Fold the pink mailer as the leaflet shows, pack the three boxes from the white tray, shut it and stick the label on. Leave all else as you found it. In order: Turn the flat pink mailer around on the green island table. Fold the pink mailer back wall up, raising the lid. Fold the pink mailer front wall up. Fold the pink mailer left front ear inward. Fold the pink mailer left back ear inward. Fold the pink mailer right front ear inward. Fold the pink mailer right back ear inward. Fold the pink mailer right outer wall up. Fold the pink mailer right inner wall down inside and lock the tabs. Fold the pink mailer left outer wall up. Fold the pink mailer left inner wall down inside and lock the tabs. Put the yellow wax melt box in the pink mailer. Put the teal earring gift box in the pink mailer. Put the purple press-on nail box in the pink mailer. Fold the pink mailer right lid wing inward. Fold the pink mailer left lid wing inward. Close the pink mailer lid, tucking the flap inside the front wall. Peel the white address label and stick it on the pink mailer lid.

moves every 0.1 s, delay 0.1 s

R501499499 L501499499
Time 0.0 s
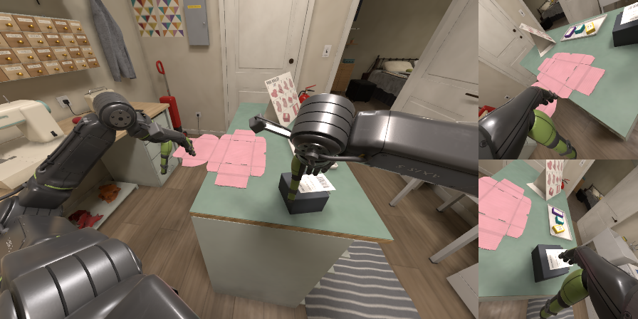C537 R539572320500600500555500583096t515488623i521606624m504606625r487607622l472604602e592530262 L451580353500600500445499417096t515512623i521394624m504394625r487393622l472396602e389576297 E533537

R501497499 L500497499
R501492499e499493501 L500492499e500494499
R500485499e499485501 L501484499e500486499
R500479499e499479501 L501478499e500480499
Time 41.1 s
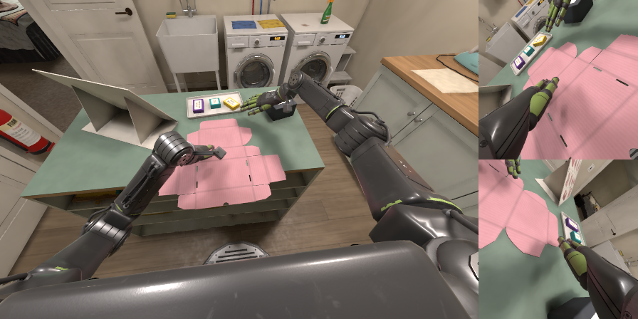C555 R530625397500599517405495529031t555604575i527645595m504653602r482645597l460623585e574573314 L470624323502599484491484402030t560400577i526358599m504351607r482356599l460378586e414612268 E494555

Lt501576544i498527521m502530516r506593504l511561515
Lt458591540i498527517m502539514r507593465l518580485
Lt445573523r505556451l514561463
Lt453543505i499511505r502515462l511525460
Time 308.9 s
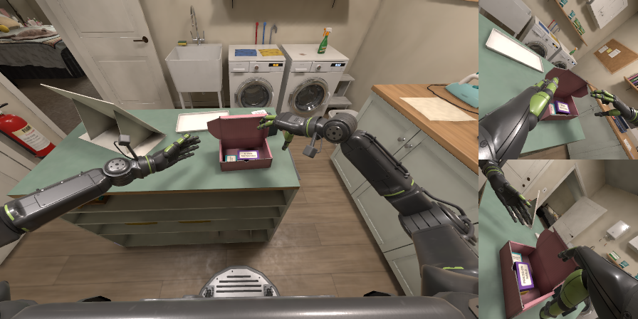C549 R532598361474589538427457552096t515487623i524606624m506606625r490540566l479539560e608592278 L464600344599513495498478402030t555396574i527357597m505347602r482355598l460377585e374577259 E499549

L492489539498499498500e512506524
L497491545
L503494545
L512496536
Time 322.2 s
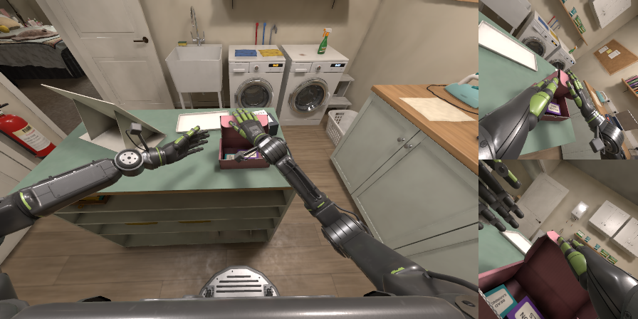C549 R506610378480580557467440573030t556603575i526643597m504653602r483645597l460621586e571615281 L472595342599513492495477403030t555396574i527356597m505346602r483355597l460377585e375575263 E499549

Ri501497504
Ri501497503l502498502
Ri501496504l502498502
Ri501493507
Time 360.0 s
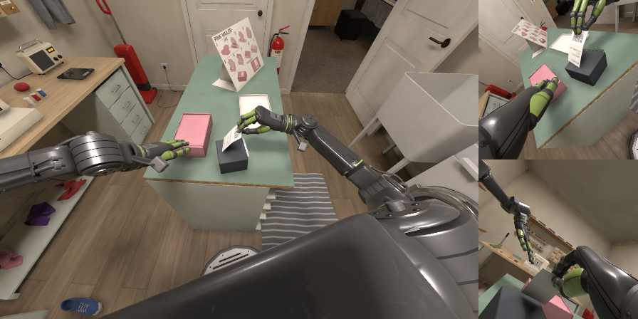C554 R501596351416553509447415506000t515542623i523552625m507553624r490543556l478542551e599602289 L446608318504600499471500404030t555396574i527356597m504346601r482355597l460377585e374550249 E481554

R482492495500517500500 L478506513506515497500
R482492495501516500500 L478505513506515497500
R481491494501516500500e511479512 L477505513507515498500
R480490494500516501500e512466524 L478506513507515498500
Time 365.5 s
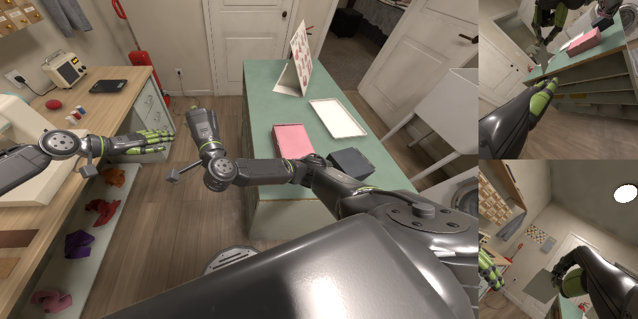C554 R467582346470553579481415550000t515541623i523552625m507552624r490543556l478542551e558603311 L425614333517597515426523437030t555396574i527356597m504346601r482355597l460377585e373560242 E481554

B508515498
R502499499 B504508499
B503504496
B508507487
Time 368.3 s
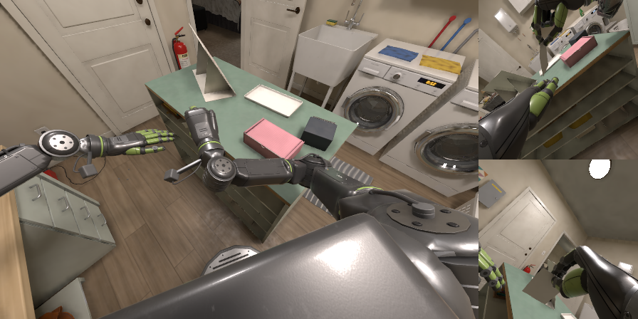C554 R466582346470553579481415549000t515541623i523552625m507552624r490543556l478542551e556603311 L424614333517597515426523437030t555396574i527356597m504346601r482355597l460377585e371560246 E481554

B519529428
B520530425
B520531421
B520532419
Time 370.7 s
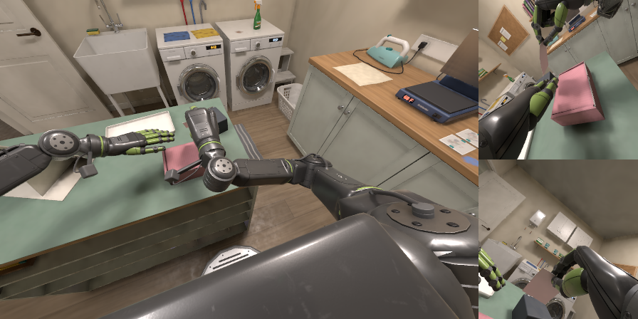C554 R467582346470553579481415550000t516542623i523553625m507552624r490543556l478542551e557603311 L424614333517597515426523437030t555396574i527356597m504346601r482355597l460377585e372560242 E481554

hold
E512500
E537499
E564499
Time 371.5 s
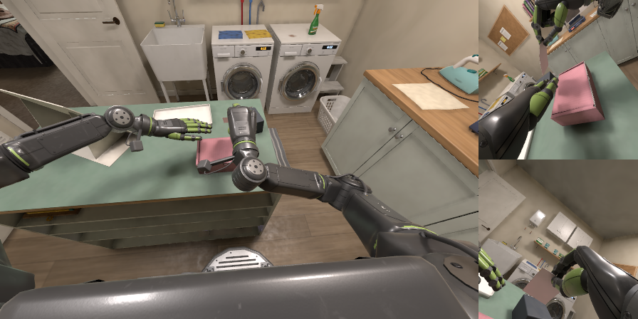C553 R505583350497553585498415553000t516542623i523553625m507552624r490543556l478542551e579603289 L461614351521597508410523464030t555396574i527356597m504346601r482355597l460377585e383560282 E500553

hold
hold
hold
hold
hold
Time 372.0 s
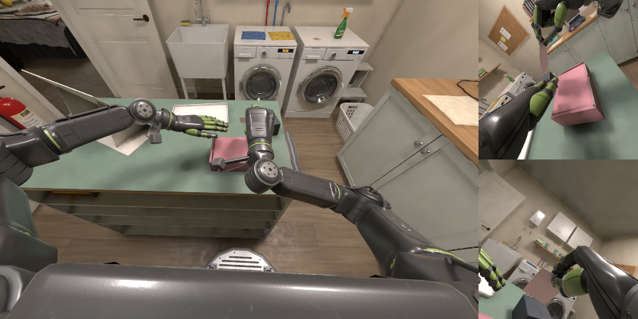C553 R511583350501553585500415553000t516542623i523553625m507552624r490543556l478542551e582603285 L466614353521597507408523468030t555396574i527356597m504346601r482355597l460377585e385560288 E502553

R498506497 L495499496500499500500
R495514495500499500500 L490500493500498500500
R490523493 L487500491500498500500
R487529493501499500500 L488499491500498500500
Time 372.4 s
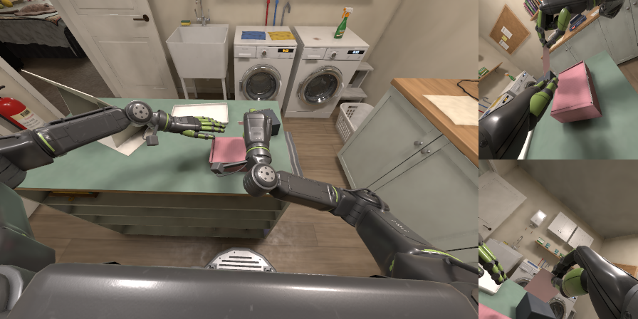C553 R507590348500553585500415553000t516542623i523553625m507552624r490543556l478542551e581606283 L462615351521597508409523466030t555396574i527356597m504346601r482355597l460377585e382560284 E502553

R489526493501498501500 L493499495
R493519495
R498509498
R500502499
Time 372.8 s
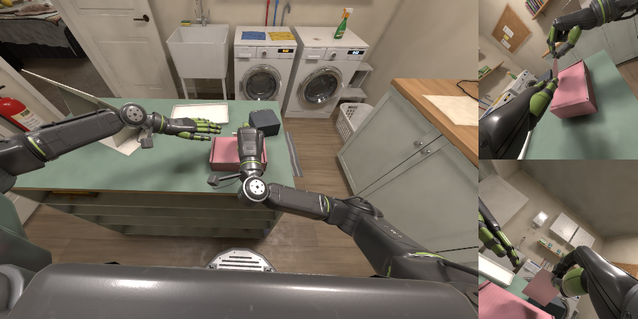C553 R504597347498553585500415553000t516542623i523553625m507552624r490543556l478542551e579609280 L461615350521597508409523465030t555396574i527356597m504346601r482355597l460377585e381560283 E502553

hold
hold
R501503498
R502507499
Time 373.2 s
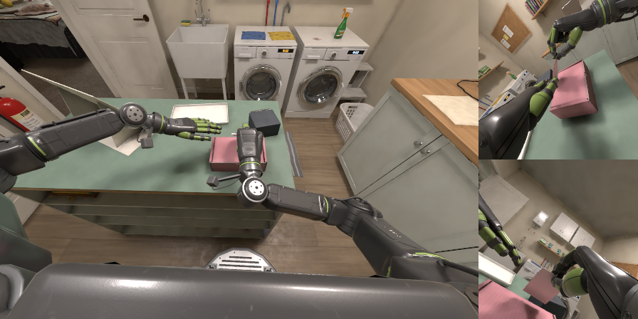C553 R504598347498553585499415553000t516542623i523553625m507552624r490543556l478542551e579610279 L461615350521597508409523465030t555396574i527356597m504346601r482355597l460377585e381560283 E502553

R503514499
R503518497
R502520495
R502519493
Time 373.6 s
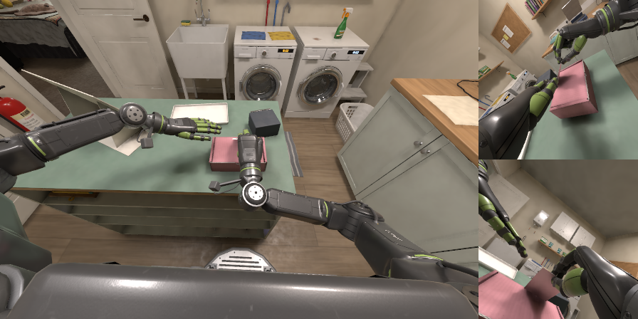C553 R505607346498553585499415553000t516542623i523553625m507552624r490543556l478542551e580612276 L461615350521597508409523465030t555396574i527356597m504346601r482355597l460377585e381560283 E502553

R501518490e503503494
R501516490e503502495
R501515491e502504493
R501515491
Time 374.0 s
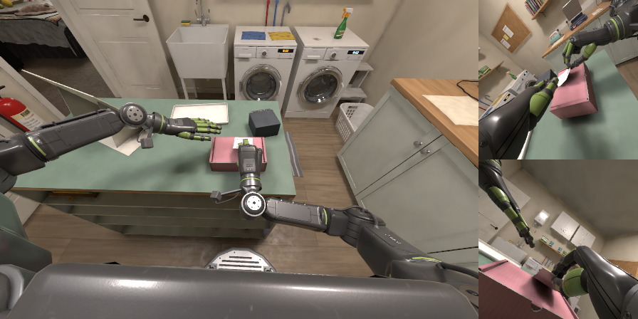C553 R505615342498553585499415553000t516542623i523553625m507552624r490543556l478542551e581613273 L461615350521597508409523465030t555396574i527356597m504346601r482355597l460377585e381560283 E502553

R501514492
R501512494
R501509496
R501505497
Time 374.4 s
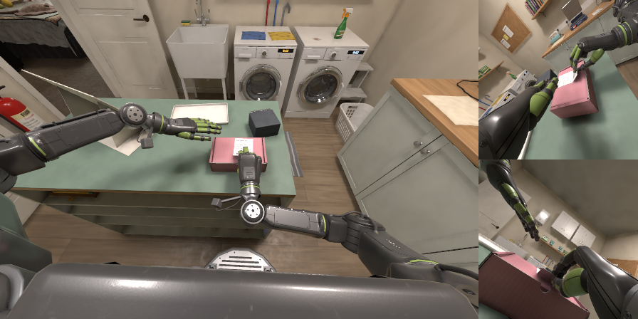C553 R505619340498553585499415553000t516541623i523553625m507552624r490543556l478542551e581615270 L461615350521597508409523465030t555396574i527356597m504346601r482355597l460377585e381560283 E502553

R501503498
hold
hold
L508502499
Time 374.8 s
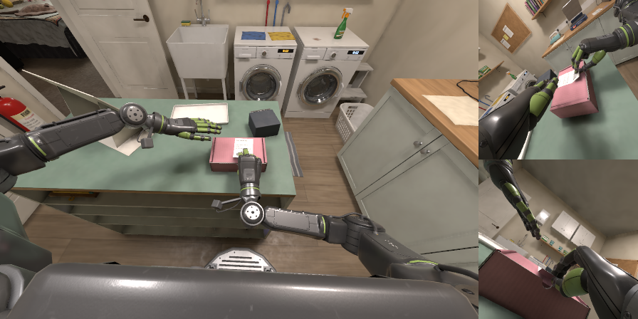C553 R505620340498553585499415553000t516541623i523553625m507552624r490543556l478542551e581615270 L461615351521597508409523465030t555396574i527356597m504346601r482355597l460377585e381560283 E502553

L516505498
L528510498
L538515498
L541518497e521504523
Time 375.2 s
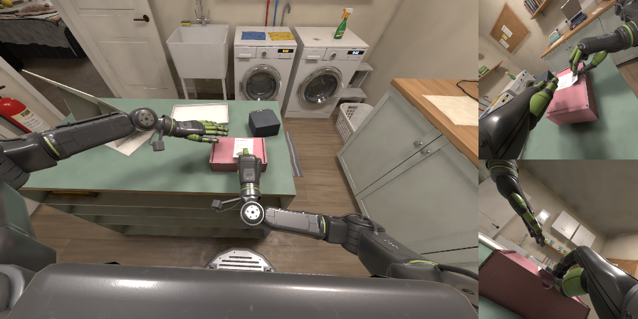C553 R505620340498553585499415553000t516541623i523553625m507552624r490543556l478542551e581615270 L474621350521597507409523465030t555396574i527356597m504346601r482355597l460377585e386562289 E502553

L537518497e520502521
L527518498501500500500
L517518499
L508517499
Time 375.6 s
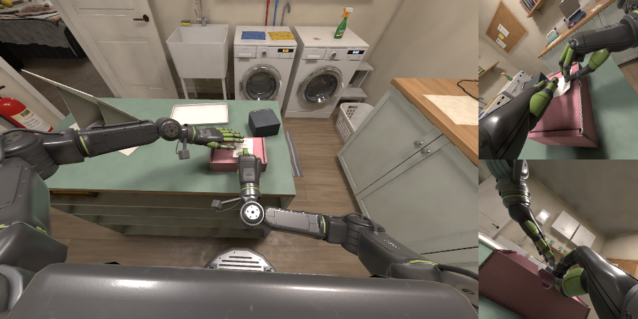C553 R505620340498553585499415553000t516541623i523553625m507552624r490543556l478542551e581615270 L484629349521597508409523465030t555396574i527356597m504346601r482355597l460377585e393563296 E502553

L502516499
L500513499
Rt500512495i499493497m499494497 L500510499
L500509498m500502503r500501500
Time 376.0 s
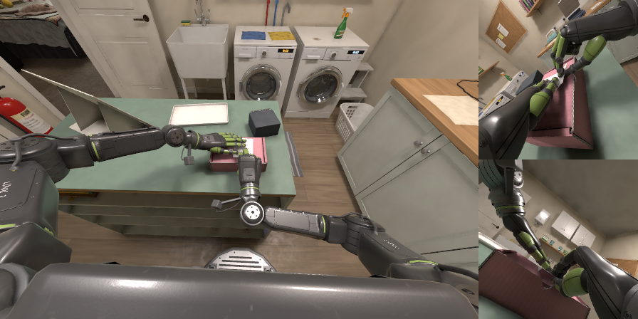C553 R505620340498553585499415553000t516541623i523552625m507552624r490543556l478542551e581615270 L484633350523597509409525465032t555396574i527355596m505344598r482353595l460377585e394567296 E502553

R501499500500499500500 L500509498r500501501
Lm499504505r500502503
R501500500500500500500 Lm499504505r500502503
Li499502503r500503504
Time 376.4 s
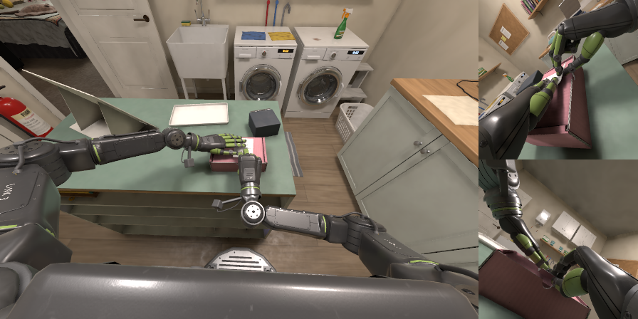C553 R505620340498553585499415553000t516541623i524552625m507552624r490543556l478542551e581615271 L484634350524596510410526465032t555396574i527355595m504343598r482352595l460377585e394569295 E502553

Li499503503m499505506r500502503
Rt500509496i499495498m499496498 Li500504504m500506507
R501498499t500503499i500498499m500499499 Lm500507508r501503503
R501497499t500499500i500501500m500501500 Lm500508509r501503503
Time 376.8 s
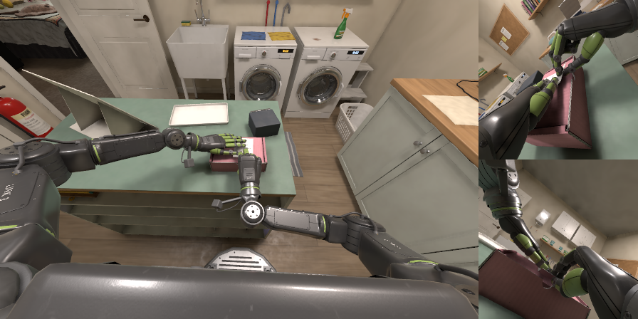C553 R505620340498553585499415553000t516541623i524553625m506552624r490543556l478542551e581615271 L484634350524596510410527465032t555396574i527356595m505344598r482353595l460377585e394569295 E502553

Rt500497500i500503500m500503500 Lm499509509
Rt500495500i500505500m500505500 Li499503504m499509510r500505505
Rt500488500i500511500m500511501r500498504l501498502 Li499504504m499509510
Rt499486501r500499503l500499503 Li499503504m499508509
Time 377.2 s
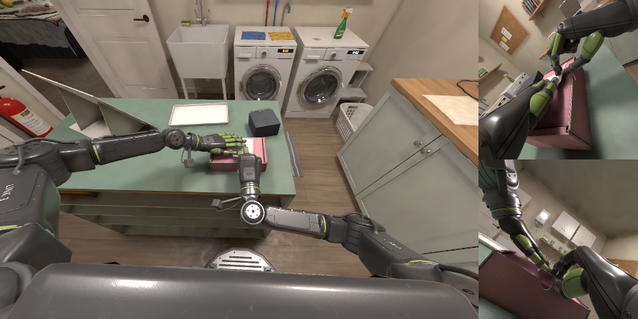C553 R505619340498553585499415553009t516537623i524560625m507560624r490542557l478541552e581615271 L485633350525596511410527466030t555396574i527357597m505345600r482355596l460377585e394569295 E502553

Rt499484501m500507501r500498507l501498505 L499507498m499509510r501505505
R500501498t498484502m500503501r500499504l500499503 Li499503504m499509510r501505505
Rt498484502l501498503 Li499503503m499510510r501504505
Rt499484502r500500502l501499503 Lm499510510
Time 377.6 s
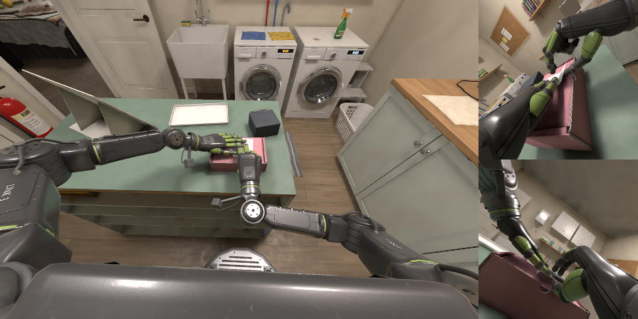C553 R505618341498552585499415552017t515533623i524565625m507565625r490541562l478539556e581615271 L485633350525596511410527466030t555396574i527357598m504346601r482356597l460377585e394569295 E502553

R501503496t499483502
R501502494t499482502r500500502
R501499490t499482502r500500502l500500501 Li500502502m499510510
R501495487
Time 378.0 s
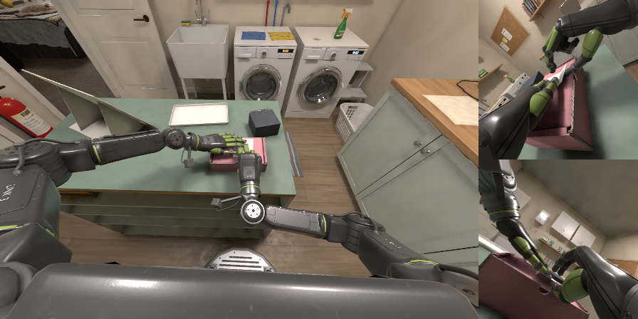C553 R505617339498552585499415552023t516527624i524565625m507565625r490541565l479539559e581615270 L485633350525596511410528466030t555396574i528357597m506346601r484355598l460377585e394569295 E502553

R501492484t498484501r500499501
R501490484r500499501 Lm496510511r498504504
R500491487t498492500 Li498502503
R500494493t499496500 L497508501496499505500m494510511r497504504
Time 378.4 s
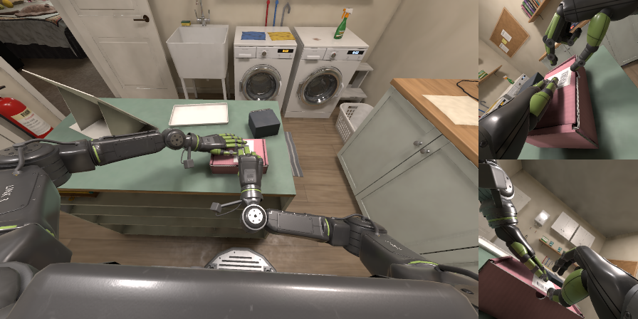C553 R505614335498553585499415553034t514516625i524565625m507565625r490540566l479538559e582616270 L485633350525596511410528467030t555396574i527357597m508346601r484356598l460377585e394569295 E502553

R501497497t500503500 Li498501502m494510510
Rt501511500 Lm493510510r497503504
Rt501512500 Li499501501
Rt501510500 Lm493511510
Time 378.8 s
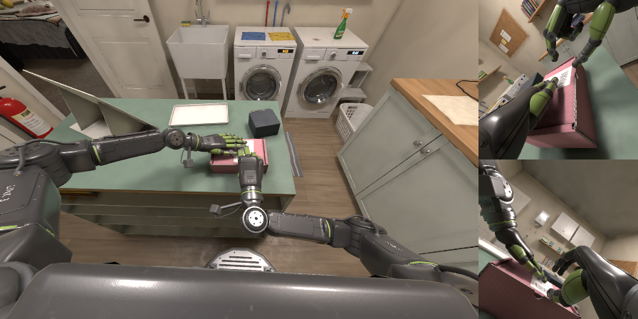C553 R505613334498553585499415553027t515523625i524565625m507565625r490540566l479538559e582616270 L485633350525596511410528468030t555396574i526357597m506346601r483355598l460377585e394570295 E502553

Lm493511511r497503503
Li499501501
R501500502 Lm492511511
R501500503 Li500502501m493512511
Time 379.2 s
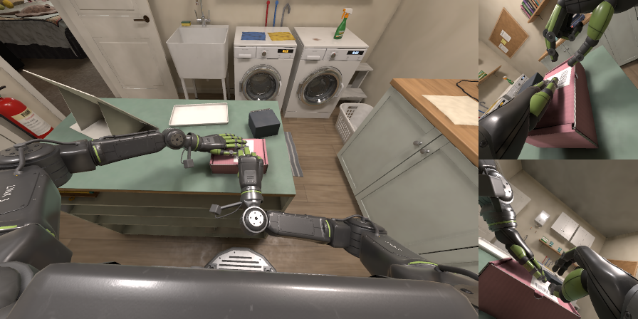C553 R505613334498553585499415553022t515528625i524565625m507565625r490540566l479538559e582616270 L485633350525596511409528468030t555396574i526356597m505346601r481355597l460377585e394570295 E502553

Lr499503503
Lm493512512
L497508501i500503503m493512512r500503503
hold
R502499501500499500500t500507500i500497501m500495500 L497507501m493513512
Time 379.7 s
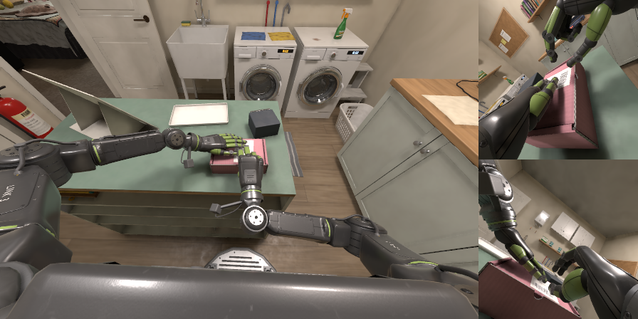C553 R505613335498553585499415553022t515528625i524565625m507565625r490540566l479538559e582616270 L485633350525596511409528468030t555396574i526358597m505346601r481355598l460377585e394570295 E502553

R504499502499496500500 L497504500r500503503
R508498503499492500500t500506499i500496500m500495500e521487503 L498500498i500502503
R513496504499488500500t500504498e533480503 L499495496m493512511
R515495505499485499500t500508498i499496499m500497499r500500499l500501499e540474501 L501492495497496504500r501502502
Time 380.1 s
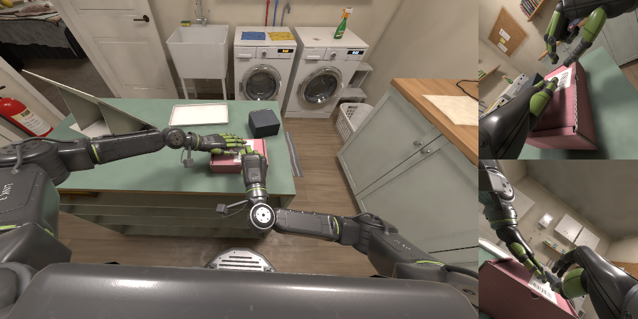C553 R508612335489554584493416553010t515535624i524561625m507560625r490540566l479538559e591611270 L485632348524597510409526467027t555396574i526359600m501349605r481358600l460377585e394567295 E502553

R516494505499483499500t500501500i499499500m500499500r499500500l500501500 L504491494498492503500i501498498m497510509r501499499
R517493504498483500500t500505499i499497499m499497499r500500499l500501500 L506492492498490502500i501497497m497508507r501497497
R516494504498484500500t500496501i500499500m500500501r500500501l500500501 L508496491498489501500m498507506
R515494505499485499500 L509499491499488501500m498502502
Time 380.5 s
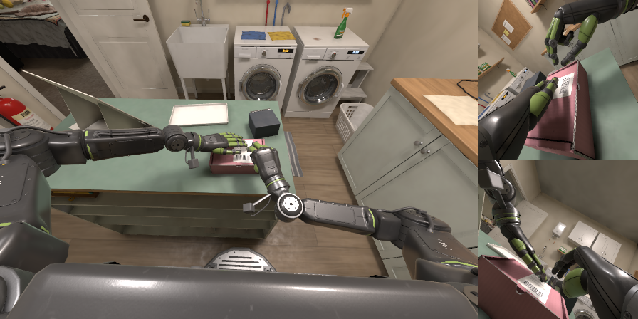C553 R515610338467556576477417552005t515538624i523558625m506558625r490540566l478539559e607598268 L488629345520597511415523453025t555396574i527357597m497357611r482356598l460377585e393561296 E502553

R515494506499484499500m500501500 L510500492499486501500m499500500
R515494507498483499500 L510500492499485501500m501498499
R514496508496484498500 L511500493500484500500m503498498
R511498510495485496500 L512500493500484500500m503497497
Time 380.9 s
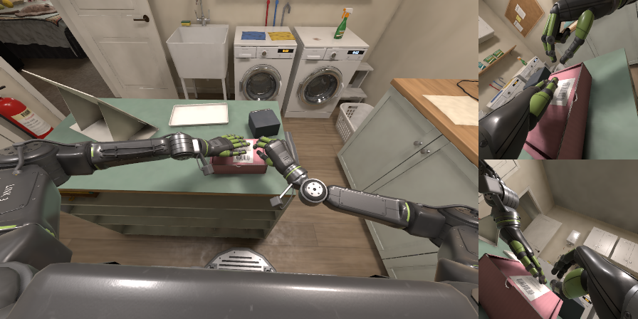C553 R520608340453560566465420548008t515535624i523558625m506558625r490540566l478539559e618586265 L492629342517597515426523437026t555396574i527356597m497354610r482355598l460377585e394572294 E502553

R506500512493487493500 L512499493500484500500m504496496
R501503513491489490500 L511499493500484501500m507494495
R498504514491490489500 L511499493500484501500m505495495
R497504515491490489500 L511499492500485500500m503497496
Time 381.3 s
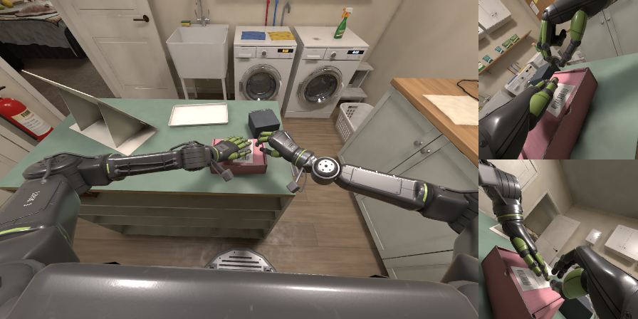C553 R521610346452573549447431550008t515535624i523558625m506558625r490540566l478539559e619574272 L496629340513597518443522421029t555396574i527356597m504348604r482355598l460377585e401582295 E502553

R497505516490490489500 L511499492500485500500
R498505516490491488500 L510500492500485500500
R499506515491492489500 L509501493500487500500
R499507513493493490500 L508502494501489500500e519510505
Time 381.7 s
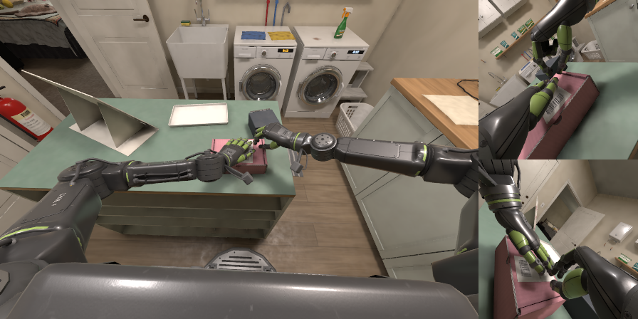C553 R520614353459587529429450550008t515535624i523558625m506558625r490540566l478539559e613557285 L501629337509597521464523410030t555396574i527356597m505347602r482355598l460377585e409589297 E502553

R499511508495495493500 L505506496501493501500
R499513504497497496500e492505508 L502508498500497501500e506504501
R499514501 L500510498e503505498
R499512499 L500510498
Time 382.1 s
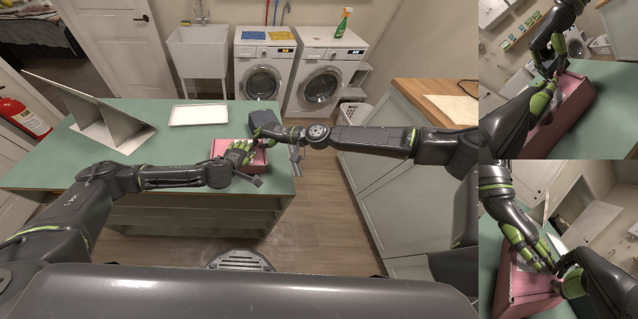C553 R520619355463590524425456549005t516538623i523558625m506558625r490540566l478539559e609555289 L502632336507597522468523408030t555396574i527356597m504345600r482355597l460377585e413592297 E502553

R499513499 L499510499499500500500m500501502
R498512500t499492502 L499509500m500501502
R498511500t498488503 Li500501501m500504505r501502503
Rt498485505 Li500502502
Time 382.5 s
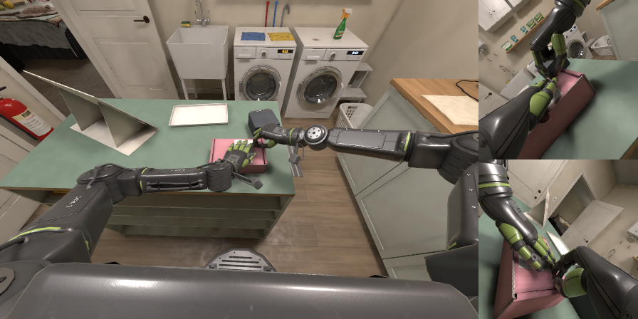C553 R521621356463590524425456549000t517546620i523558625m506558625r490540566l478539559e609558290 L502634337508597524469526409033t555396574i527354594m504343597r482353595l460377585e413593297 E502553

Rt497482506 Lm501505506r501504505
Rt497479506 Li500503504r500503503
Rt497477506 Li500503504m501505506
R498510499t497475506 Li500504504m501505507r501504505
Rt496473506 L499506499i500503504m500506507
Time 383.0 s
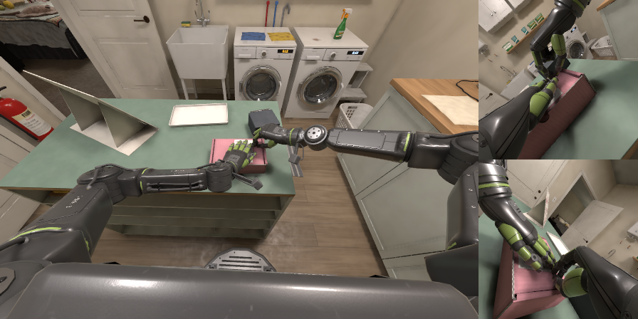C553 R521620356463589525425455549000t517545621i523558625m506558625r490540566l478539559e609558290 L502634337508597525469526409032t555396574i527355595m504343598r482353595l460377585e413593297 E502553

R499512499t496472506 L499506497i500504504m500507509r501505506
Rt496471505 L499506494m500508509
Rt496469505 L499506490i499504504
Rt496468505 L498506485m501509509
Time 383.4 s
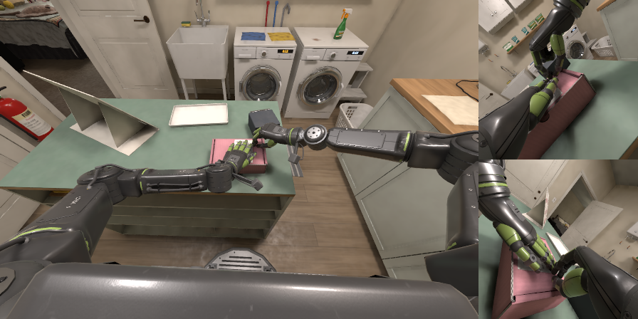C553 R520620356462589525425455549000t517543622i523558625m506558625r490540566l478539559e609558290 L502633336508597525469526409031t555396574i527356596m504344599r482354596l460377585e413594297 E502553

Rt495467505 L498507482i500504504r501505505
Rt495466505 L498507481
L499507481496500501500m502509510
Rt494465504 L499507481i500504504r500504505e501503498
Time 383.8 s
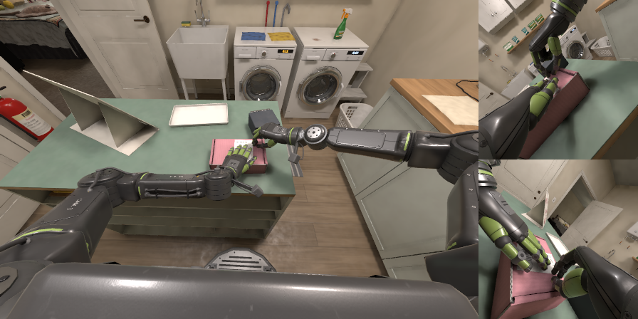C553 R520619356462589525425455549002t517541622i523558625m506558625r490540566l478539559e609558290 L502633330508596525469526409030t555396574i526357597m504345600r482355597l460377585e413596295 E502553

L499507480i500504505e501502499
Rt494465503 L499506481m501509510
Rt493464503 L499506481r501504504
L499506481i501502502r501503503
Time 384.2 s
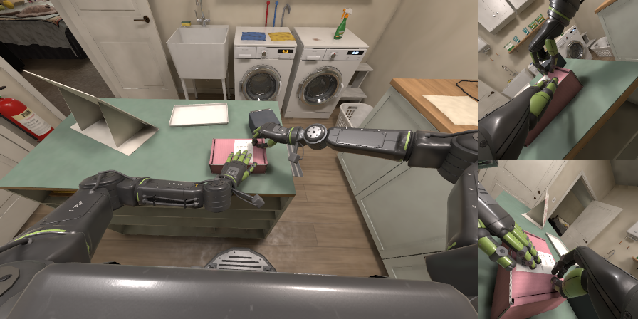C553 R520619356462589525425455549003t516541622i523558625m506558625r490540566l478539559e609557290 L502633323509596525470526408030t555396574i526358598m504346601r482356598l460377585e413597294 E502553

Rt493464503 L499506481
L499506483i501501501
L499506487m501508508
Rt494464504 L500506490
